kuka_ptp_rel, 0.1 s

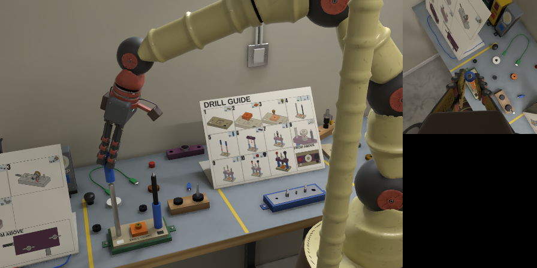R joints -56 4 24 85 0 46 0, 400 544 276, 20 29 -94, 83 -56 0, 22. Torso joints 178. Base. Camera -503 656 765, 83 -33 -44, -39 -92 -3

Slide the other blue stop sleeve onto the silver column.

PTP_REL {A1 0.00, A2 -0.04, A3 0.16, A4 0.19, A5 -0.01, A6 -0.30, A7 0.00}
GRIP(13.0)
